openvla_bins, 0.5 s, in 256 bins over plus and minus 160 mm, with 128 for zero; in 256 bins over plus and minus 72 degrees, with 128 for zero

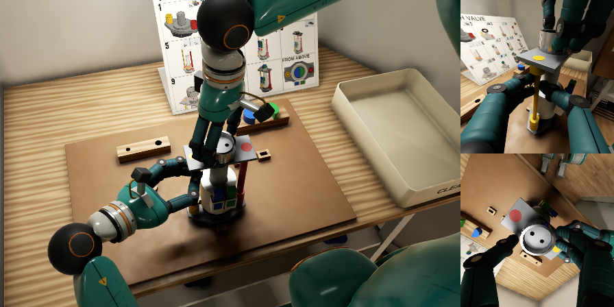R -17 -18 679, -5 62 79, -50 66 -55, 58, tips 0 -38 146, 12 37 146, -12 37 147. L -70 35 719, 64 -43 64, 74 55 -37, 2, tips 0 10 145, 12 -9 147, -12 -10 147. Base. Camera 770, 6 -61 -79

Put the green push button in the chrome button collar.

133 104 106 129 121 119 118 128 128 128 128 128 128 128 128 128 128 128 128 128 128 128 0 128 128 128 128 128 128 128 128 128 128 128 128
